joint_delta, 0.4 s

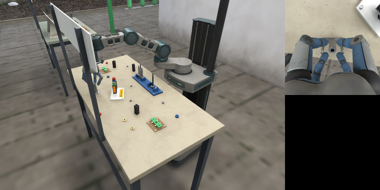R joints 45 -30 54 48 1 78 -66, 678 -256 70, -1 0 -100, 64 77 0, 42, tips 0 -31 157, 30 0 157, 0 30 158, -30 0 158. Torso joints 574. Base. Camera 1042 828 732, -48 -66 -58, -80 60 -2

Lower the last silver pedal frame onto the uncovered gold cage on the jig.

R502498504506497488503498t500501500i499500500m500498500r501500500
